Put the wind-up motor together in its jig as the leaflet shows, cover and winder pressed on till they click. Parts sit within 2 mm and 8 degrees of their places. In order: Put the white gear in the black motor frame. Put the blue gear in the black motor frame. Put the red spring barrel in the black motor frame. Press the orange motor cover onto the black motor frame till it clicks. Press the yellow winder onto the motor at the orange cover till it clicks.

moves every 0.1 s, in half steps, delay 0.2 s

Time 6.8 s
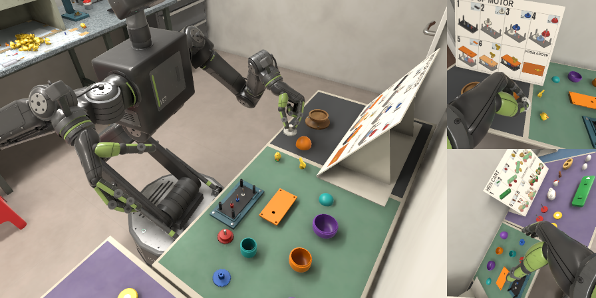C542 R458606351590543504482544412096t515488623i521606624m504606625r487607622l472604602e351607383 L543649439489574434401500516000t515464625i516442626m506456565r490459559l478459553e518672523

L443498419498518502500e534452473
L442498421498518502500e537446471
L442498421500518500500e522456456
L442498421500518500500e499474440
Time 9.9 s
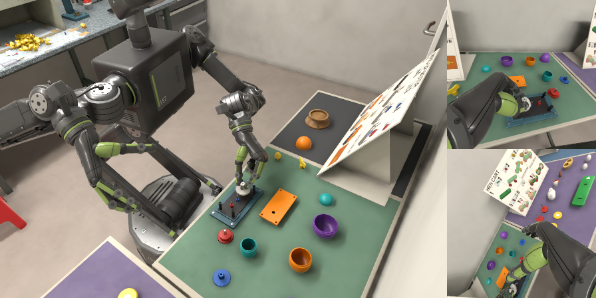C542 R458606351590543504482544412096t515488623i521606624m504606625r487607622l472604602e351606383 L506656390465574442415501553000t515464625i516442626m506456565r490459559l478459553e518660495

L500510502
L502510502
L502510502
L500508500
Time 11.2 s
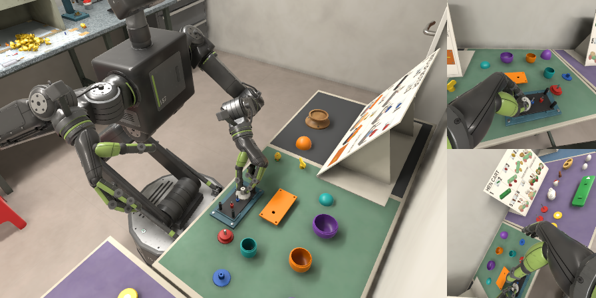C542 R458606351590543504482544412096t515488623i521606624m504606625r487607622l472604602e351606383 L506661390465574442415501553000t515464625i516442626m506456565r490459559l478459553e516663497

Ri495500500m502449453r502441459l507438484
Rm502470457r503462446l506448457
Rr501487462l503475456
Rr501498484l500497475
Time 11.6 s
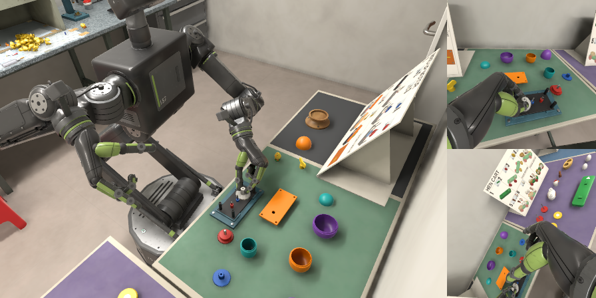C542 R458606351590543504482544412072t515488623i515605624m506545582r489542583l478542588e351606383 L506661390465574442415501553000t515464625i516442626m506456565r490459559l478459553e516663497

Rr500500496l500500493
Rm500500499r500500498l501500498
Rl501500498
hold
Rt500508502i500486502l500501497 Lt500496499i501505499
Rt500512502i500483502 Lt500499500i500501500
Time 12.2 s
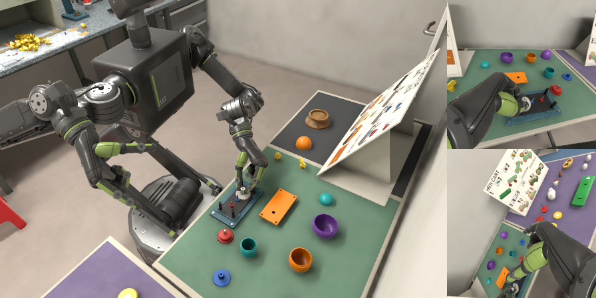C542 R458606351590543504482544412072t515488623i515605624m506544574r490540566l479538562e351606383 L506661390465574442415501553000t515464625i516442626m506456565r490459559l478459553e516663497

R502496502t500511501i500485501 L500498502t500502500i500498500
Rt500511500i500489500 Lt500503500i499496500
Rt500509500i500489500 Lt500506500i499495500m500500501r500500501l500500501
Rt500510500i500489500 Li499495500m500499503r500500503l501502503
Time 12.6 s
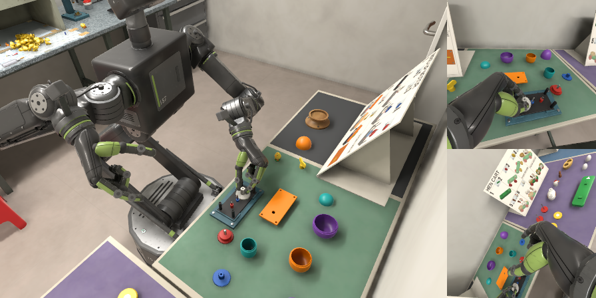C542 R458606351590543504482544412049t515501625i515587626m506544574r490540566l479539559e351606382 L506661390465574442415501552003t515465625i516440626m506456565r490459559l478459553e516663497

R504502500498500502500t500510500i500489500 L502492500i500498500m500499504r500500504
R510518495495498508500t500509500i500488500 L504474498t500501500m500499504r500500504l500500502
R519536488493496513500t500509500i500489500 L506454500m500502505l500500502e513472485
R530550480488494521500t500509500i500494500 L507434507m500502504r500500502e519462484
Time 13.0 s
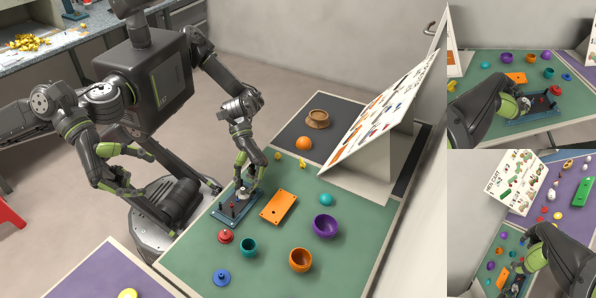C542 R458608351589545503482542411030t515513625i515573626m506544574r490540566l479539559e351606382 L506659389465574442415501552010t515470625i515436626m506455569r490459562l479460556e517661496

R534560475486494527500t500510500i500496500 L514422521m500501504r500500502l500500502e523460490
R538566473486494527500t500505499i500497499 L522432546t500499499l500500502e527472514
R538568475484494527500t500509498i501488497m500500499r500500499l500500499 L532450571r500501501e537480543
R538566477484494529500t500505500i499500500m500499500r500501500l501500500 L537468585r500501501e548478570
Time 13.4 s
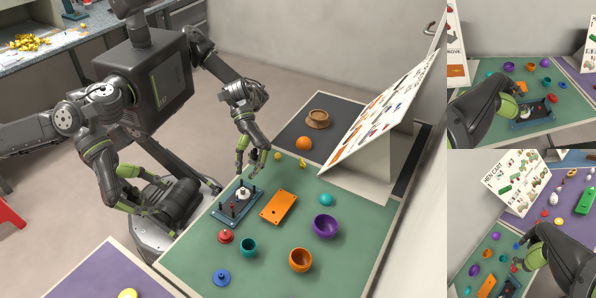C542 R465622345579561503480530407016t515523625i515565626m506544574r490540566l479539559e359605374 L509644394465574442415501552009t515470625i515436626m506457574r490459565l478460558e522654496

R538566475484494529500t500509498i501493498m500500499r500500499l500500499 L539480592e549474586
R538566473486494527500t499498501i499506501 L541486592e537484589
R536566475486494527500t500499501m500500501r500500501l500500501 L541486592e523496588
R534564477484494527500m500500501r500500501 L539486592l500501501e515498586
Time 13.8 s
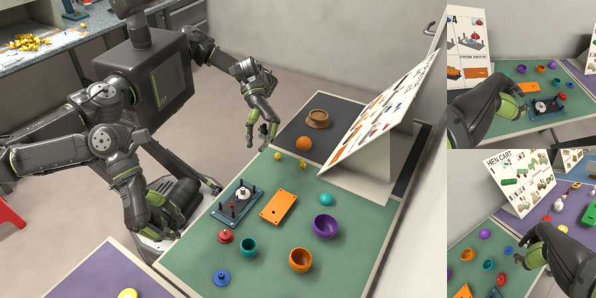C542 R472636340566575499481516403006t515531623i516559624m506544574r490540565l479539559e368609367 L517639411465574442415501552008t515469624i515436626m506456574r490460566l478460559e530650508

R532558479486494525500 L538486594
R523544484490496519500 L538488594
R515528491493498511500 L538486594
L538484594
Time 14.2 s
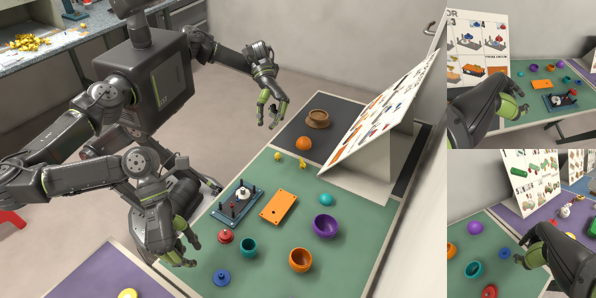C542 R479651334550587494484502401011t515528625i515565625m506544575r490540566l479539560e383618359 L527636434465574442415501552008t515469624i515436626m506456574r490460566l478461560e534650533

L537486589
R500496502 L535488587
L532488577
R500498502 L525490558
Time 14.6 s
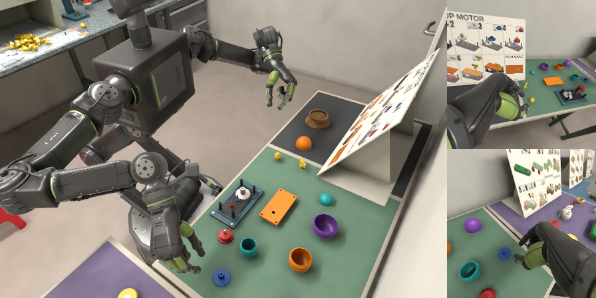C542 R480653333548587493484500401011t515528625i515565625m506544575r490540566l479539560e385619359 L535634453465574442415501552008t515469624i515436626m506456574r490460566l478461560e531648553

L517494538
L506496519
hold
hold
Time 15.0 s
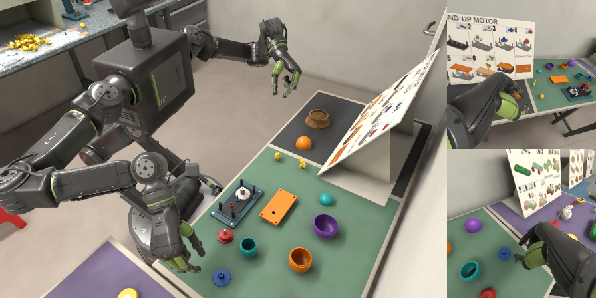C542 R480653333548587493484500401011t515528625i515565625m506544575r490540566l479539560e385619359 L539632462465574442415500552008t515469624i515436626m506456574r490460566l478461560e529646561

hold
hold
R500496502
R500494504 L500500500
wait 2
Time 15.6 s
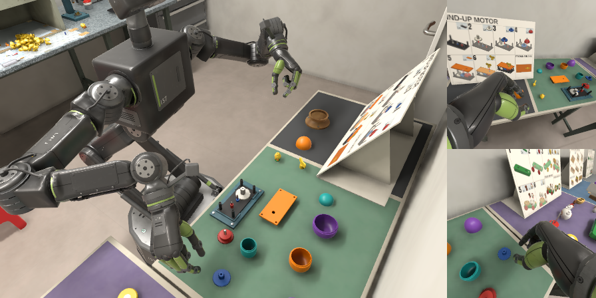C542 R480653333548587493484500401011t515528625i515565625m506544575r490540566l479539560e385619359 L539632462465574443415500552008t515469624i515436626m506456574r490460566l478461560e528646561

R514512499
R528526496
R539540493
R543548494498500502500
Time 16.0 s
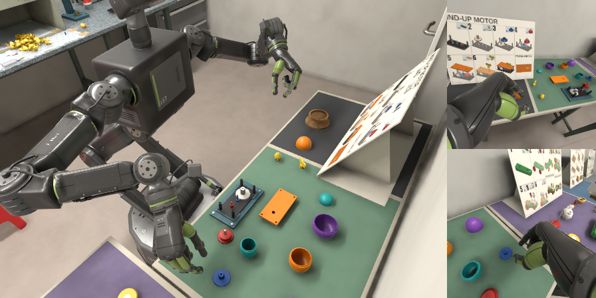C542 R483655333548587493484500401011t515528625i515565625m506544575r490540566l479539560e388621358 L539632462465574443415500552008t515469624i515436626m506456574r490460566l478461560e528646561

R533544495
R518530498
R506514500 L498498504498500500500
R502502502
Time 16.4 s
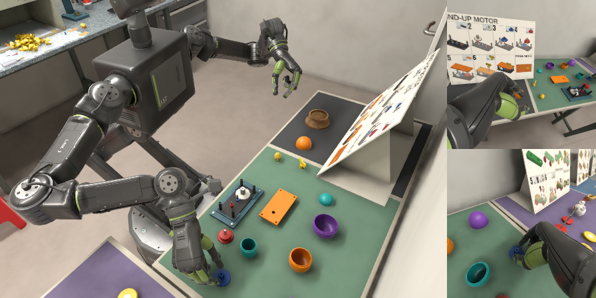C542 R490664331547588492484500401011t515528625i515565625m506544575r490540566l479539560e394626356 L539632462465574443415500552008t515469624i515436626m506456574r490460566l478461560e528646561

L498498502
hold
Rt500508499i501496500
hold
R500496504i500496500
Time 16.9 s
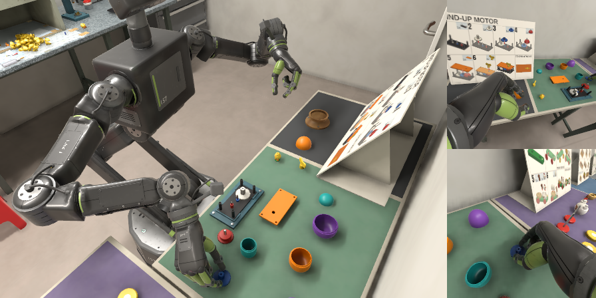C542 R490666331547588492484499401011t515528625i515565625m506544575r490540566l479539560e395627356 L539632462465574442415501552008t515469624i515436626m506456574r490460566l478461560e528646562

Rt500504500i500496500
Ri500496500
Rt500499500i500499500
Rt500503499i500496499m500500499r500500499l500500499
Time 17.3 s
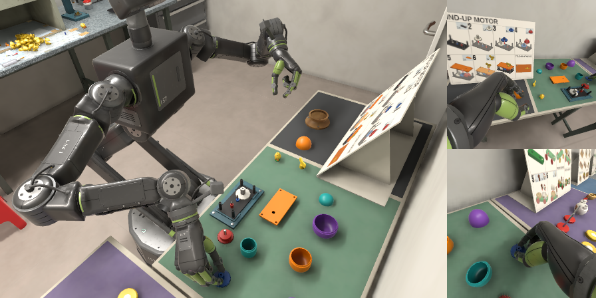C542 R491665332547588492484499401001t515536624i516560626m506544574r490540566l479539560e395627356 L539632462465574442415501552008t515469624i515436626m506456574r490460566l478461560e528646562

R500494502t501506498i501495498m500500497r500500497l501500497
R498474502500498500500t500507498i501494498
R500452504t500507498m500500497r500500497l501500497
R502432520500494500500m500500497r500500497l500500498
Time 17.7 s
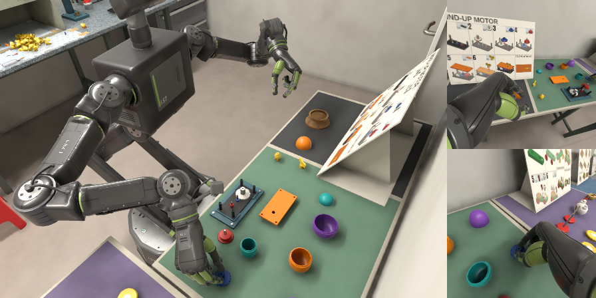C542 R491665332547588492485499401000t515536624i516559625m506544573r490540564l479539558e395627356 L539632462465574442415501552008t515469624i515436626m506456574r490460566l478461560e528646562

R506424545500490500500m500500497l500500498
R512446571500490500500m500500497r500500497l500500498
R518474594500490498500
R519490604500490500500m500500497r500501498l500501498
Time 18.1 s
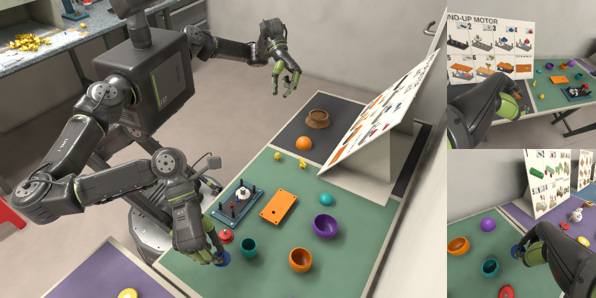C542 R492650341548588495491499400000t515536624i516559625m506544569r490540561l479539555e398625356 L539632462465574442415501552008t515469624i515436626m506456574r490460566l478461560e528646562

R519496604500490500500
R521500606502490500500
R521500606502490500500t501506498m500500499r500502499e570514500
R520502602500490500500e570494500
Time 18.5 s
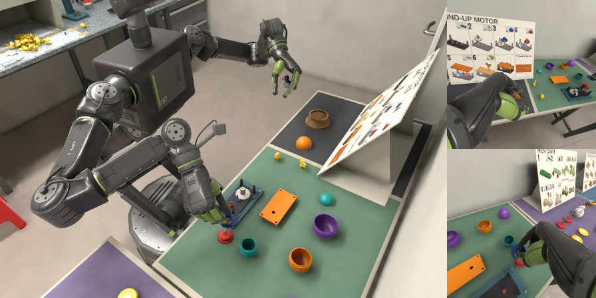C542 R497649364549587499498500400000t515536624i516559625m507544566r490541559l478540553e409629355 L539632462465574442415501552008t515469624i515436626m506456574r490460566l478461560e528646562

R516506592500490500500e564480501
R511516561500492500500e542482503
R503526530e516492501
R499518510502498500500e498494498
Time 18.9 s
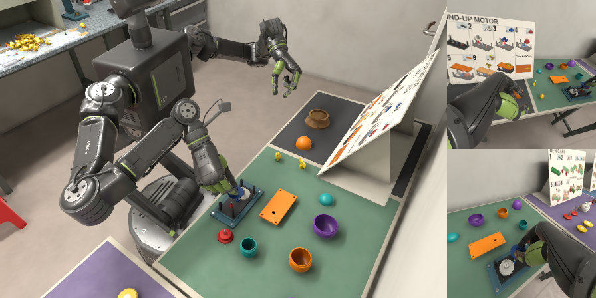C542 R500651383549587502505499400000t516537624i516559625m507544566r490542558l478540553e423626356 L539632462465573442415501552008t515469624i515436626m506456574r490460566l478461560e528646562

R500504502
hold
hold
hold
hold
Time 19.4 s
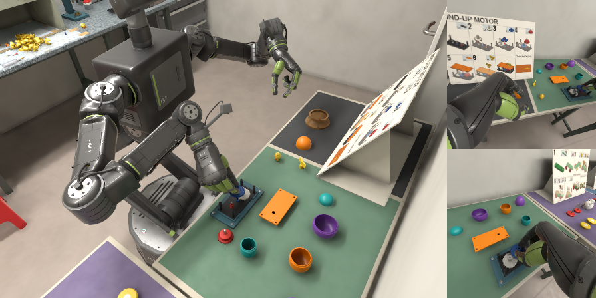C542 R501653384549587503506500400000t516537624i516559625m507544566r490542558l478540553e423626356 L539632462465574442415501552008t515469624i515436626m506456574r490460566l478461560e528646562

R496498500
R496500500
hold
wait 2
R500500500498500500500
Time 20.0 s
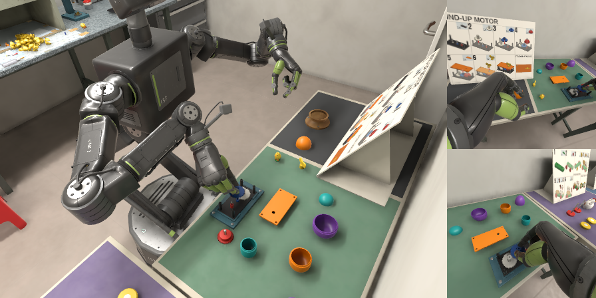C542 R500654384549587503506500400000t516537624i516559625m507544566r490542558l478540553e423626355 L539632462465574442415501552008t515469624i515436626m506456574r490460566l478461560e528646562

R500502498496500502500
R500506500496500502500e502494498
R500508500e496488496
R498508500e496492498
R498508500
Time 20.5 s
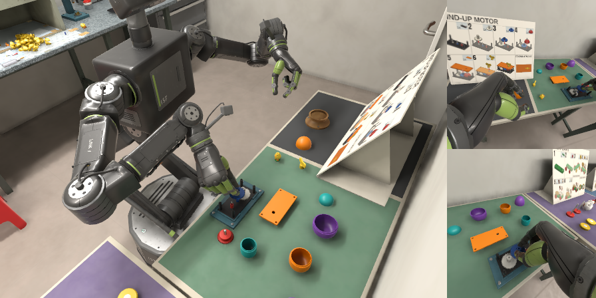C542 R501655384548588501506498400000t516537624i516559625m507544566r490542558l478540553e423625355 L539632462465574442415501552008t515469624i515436626m506456574r490460566l478461560e528646562

R498508502
R498510502
R498510502
R500508500
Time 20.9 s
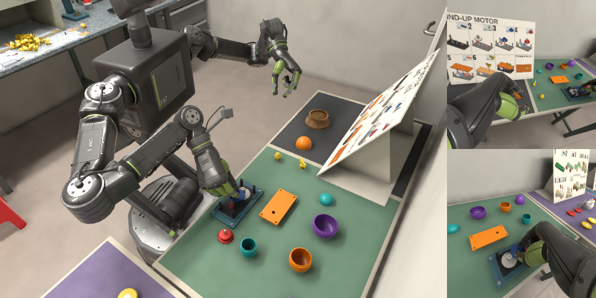C542 R500657384548588501506498400000t516537624i516559625m507544566r490542558l478540553e423625355 L539632462465574442415501552008t515469624i515436626m506456574r490460566l478461560e528647562

R500506500
R498508500
R498506502
hold
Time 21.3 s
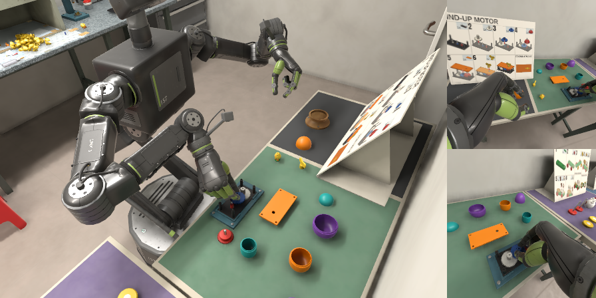C542 R501659383548588501506498400000t516537624i516559625m507544566r490542558l478540553e423626355 L539632462465574442415501552008t515469624i515436626m506456574r490460566l478461560e528647562

hold
hold
Rt500503499i500497499
R498496500t500499500i500499500
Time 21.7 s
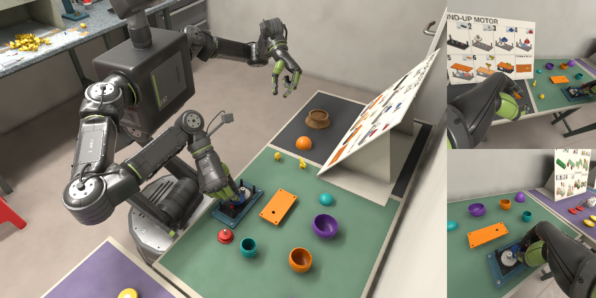C542 R501660384548588501506498400000t516537624i516559625m507544566r490542558l478540553e422626355 L539632462465574442415501552008t515469624i515436626m506456574r490460566l478461560e528647562

Rt500498500i500502500
Rt500497500i500503500
hold
R498494500
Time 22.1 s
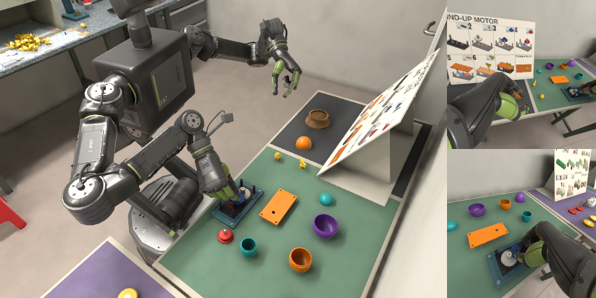C542 R500660383548588501506498400003t516534624i516560625m507544566r490542558l478540553e422626355 L539632462465574442415501552008t515469624i515436626m506456574r490460566l478461560e528647562

R498476498t500498500m500499503r500500502l500500502
R497458492500498498500m500499505
R481452468503490492500m500500504r500497504l501498503
R461458443505482486500m500501504r500498504l501498503
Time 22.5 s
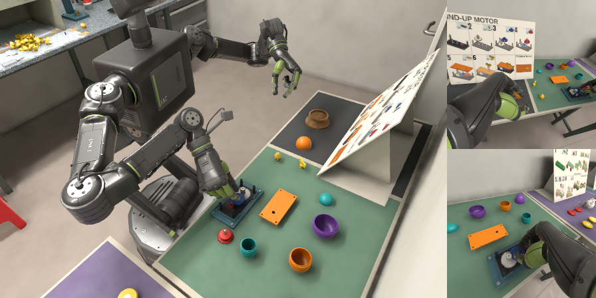C542 R500657383548588501506498400005t515532624i516562625m507544567r490542559l478540554e422625355 L539632462465574442415501552008t515469624i515436626m506456574r490460566l478461560e528647562

R444478421505476482500m500501503r500498504l501499503
R437498410506474480500l500500502
R437506410504476480500i500501500m499500502r500500502
R441506419503478482500l500500501
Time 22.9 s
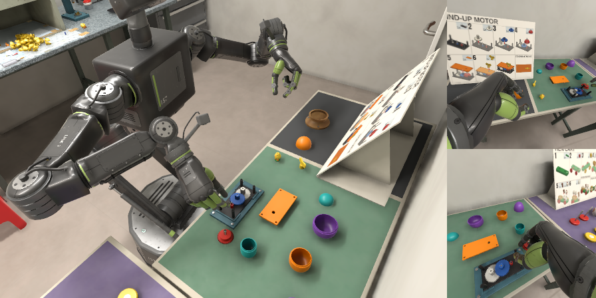C542 R490651367557581514523501403007t515532624i516562625m507544572r490540564l479539558e386617358 L539632462465574442415501553008t515469624i515436626m506456574r490460566l478461560e528647562

R453504436503482484500r500501501l500500501
R470502455503488488500i499500500m500500501r500500501
R484502477
hold
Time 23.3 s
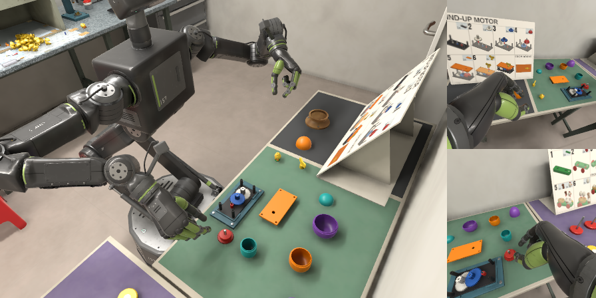C542 R481652354563574523535500406007t515532624i516563625m506544574r491540565l479539559e367611367 L539632462465574442415501552008t515469624i515436626m506456574r490460566l478461560e528647562

hold
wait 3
R502498502
R504498502
hold
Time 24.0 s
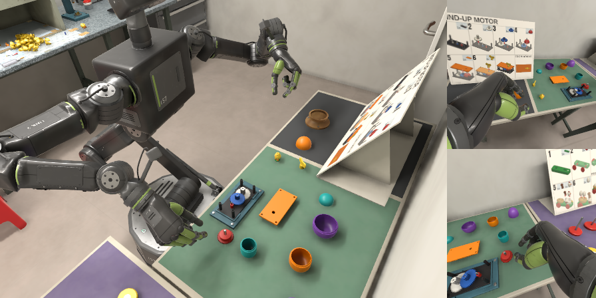C542 R480652352564573524536500407007t515532624i515563625m506544574r491540566l479539559e364609369 L539632462465574442415501552008t515469624i515436626m506456574r490460566l478461560e528647562

hold
hold
R515510507t500499500
R533522515500498500500
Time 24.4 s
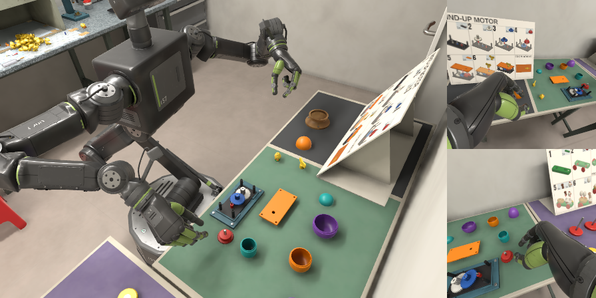C542 R480652353564573524536500407007t515532624i515563625m506544574r491540566l479539559e365610369 L539632462465574442415501552008t515469624i515436626m506456574r490460566l478461560e528647562

R547532520
R550538520
R539538515
R521532510
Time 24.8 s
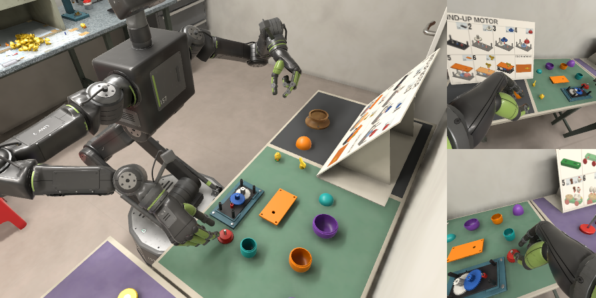C542 R489659356564573525537500407008t515531624i515563625m506544574r491540566l479539559e374614363 L539632462465574442415501552008t515469624i515436626m506456574r490460566l478461560e528647562

R507516507
hold
R500498502
R500498500
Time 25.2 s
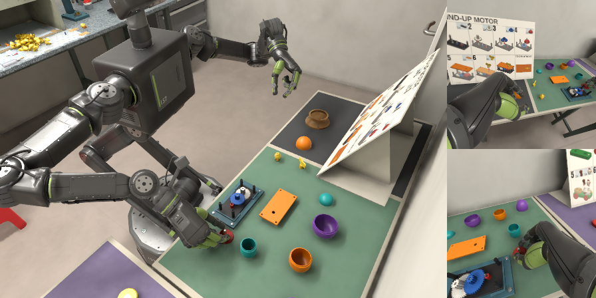C542 R492663358564573525536500407008t515531624i515563625m506544574r491540566l479539559e378616361 L539632462465574442415501552008t515469624i515436626m506456574r490460566l478461560e528647562

Rt500504500i501496500
R500498500
R500498500i501495500
R500498500t500503500i500496500
Rt500503500i500496500
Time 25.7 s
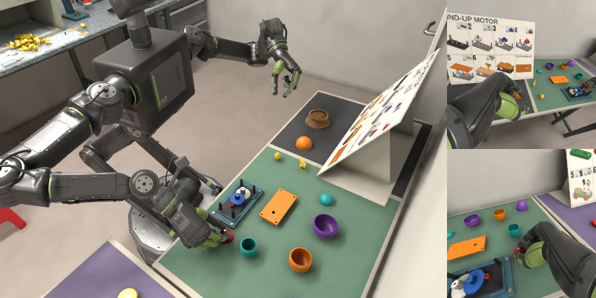C542 R492663357564573525536500407003t515534624i516560625m506544574r491540566l479539559e378616361 L539632462465574442415501552008t515469624i515436626m506456574r490460566l478461560e528647562

Ri500495500
Rt499503500i500495500
Rt500501500i501498499
Rt500506498i501495497m500500498r499501498l500501499
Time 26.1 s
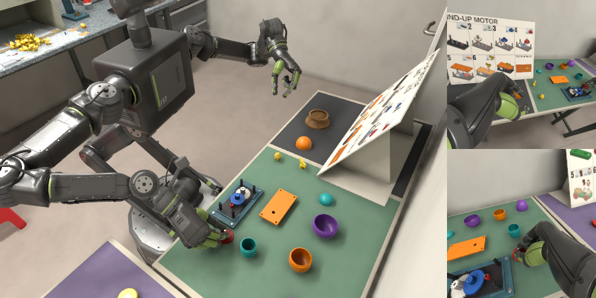C542 R492663357564573525536500407000t515536624i516556626m506544574r491540566l479539559e378616361 L539632462465574442415501552008t515469624i515436626m506456574r490460566l478461560e528647562

Rm500500497r500500497l501500497
Rt501507498i501493498m500500497r500500497
R500496502m500500497r500500497l501501497
R500480502500498500500m500500497r500500497l500500498
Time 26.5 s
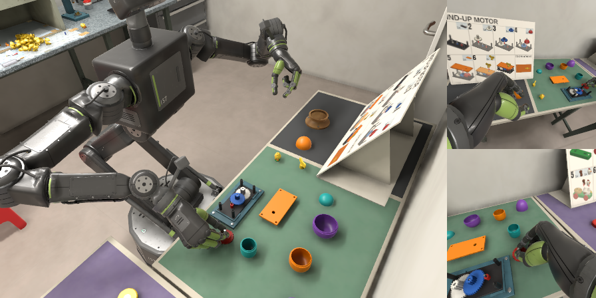C542 R492663357564573525536500407000t515537624i516555625m506544572r490540564l479539557e378616361 L539632462465574442415501552008t515469624i515436626m506456574r490460566l478461560e528647562

R500460502500494500500m500500497r500500497l500501498
R501440508500484500500m500500497r500501498l500501498
R506430521500476500500
R512442545500470500500i501494498m500500497r500501499l500501499
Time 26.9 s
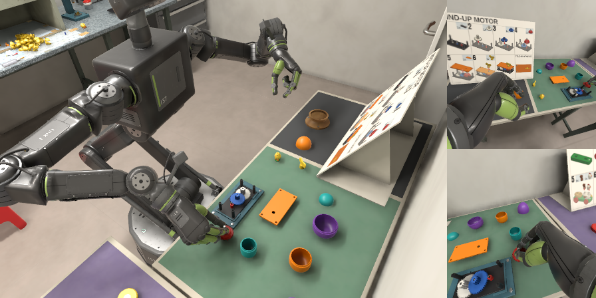C542 R492658358562573527540500408000t515537624i516554625m506544568r490540560l479540554e377616362 L539632462465574442415501552008t515469624i515436626m506456574r490460566l478461560e528647562

R516466568500468500500
R518488576500470500500r499501499
R518504570502474500500
R512520545502480500500
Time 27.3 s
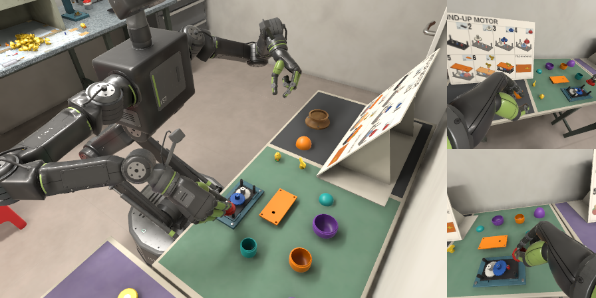C542 R495648371554573542561500421000t515537624i517554625m506544565r490541559l479541553e378615361 L539632462465574442415501552008t515469624i515436626m506456574r490460566l478461560e528647562

R504524518500488500500
R500514504
hold
hold
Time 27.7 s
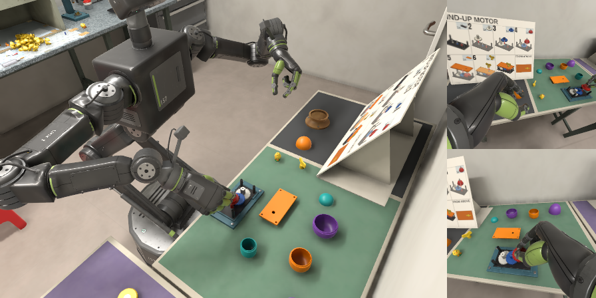C542 R497652377549573548569501428000t515537624i517554625m506544565r490542559l478541553e380617360 L539632462465574442415501552008t515469624i515436626m506456574r490460566l478461560e528647562

hold
R500500500
R502504500502500500500
R502508502
R502508502502500502500
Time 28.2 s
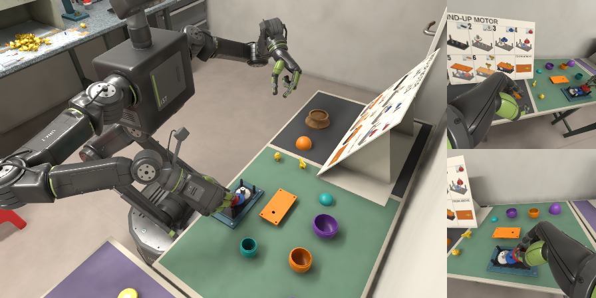C542 R497652377549573548569501427000t515537624i517554625m506544565r490542559l478541553e380617360 L539632462465574442415501552008t515469624i515436626m506456574r490460566l478461560e528647562

R500508502
R500508502500500500500
R500508502
R500508502
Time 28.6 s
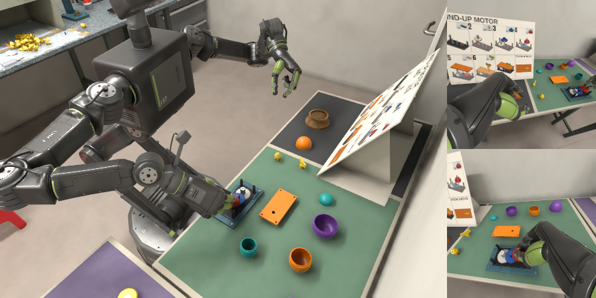C542 R497655377549573549569503427000t515537624i517554625m506544565r490542559l478541553e381617360 L539632462465574442415501552008t515469624i515436626m506456574r490460566l478461560e528647562

R498508502
R498506500
R500504500
hold
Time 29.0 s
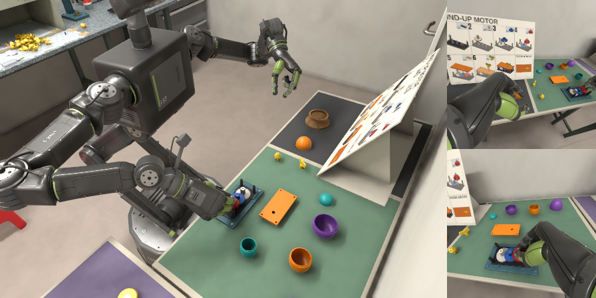C542 R497657377549573549569503427000t515537624i517554625m506544565r490542559l478541553e381617360 L539632462465574442415501552008t515469624i515436626m506456574r490460566l478461560e528647562

hold
hold
R500498502t501503499i500497499 Lt500512500i500489499
R500496502t501500500i500499500 L500496502t500524500i500477499
Rt500498500i500502500
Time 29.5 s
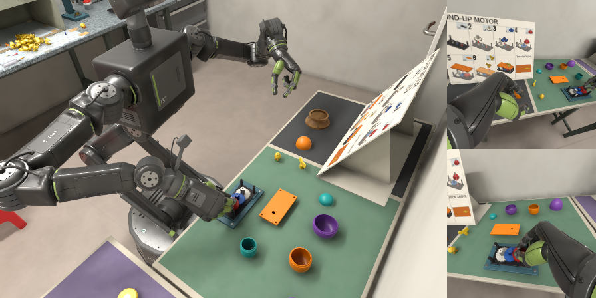C542 R497657377549573549569502427000t516537624i517554625m506544565r490542559l478541553e381617360 L539632462465574442415501552008t515470624i515436626m506456574r490460566l478461560e528647562

Rt500496500i500504500
Rt500496500i500504500 Li500496500
R500494502i499505500m500500501 L500500498
R500480502t499500500m500500502r500500502l500499502 L498506478502500498500
